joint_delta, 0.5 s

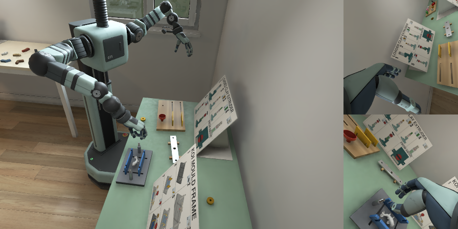R joints 111 56 50 96 30 -5 -81, 553 -273 134, 0 0 -100, 84 55 0, 21, tips 13 23 104, 20 56 106, 5 56 105, -9 34 56. L joints 167 69 48 135 77 -6 -28, 400 298 331, 0 0 -100, -100 0 0, 81, tips 13 10 103, 18 -89 104, 3 -89 105, -11 -90 102. Torso joints 767. Base. Camera 1057 -772 792, -44 67 -60, 81 58 6

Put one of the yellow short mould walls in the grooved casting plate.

R468357545579509635660501t500500500i500500500m500500500r500500500 L501500501499501498500500 T498 B500500500
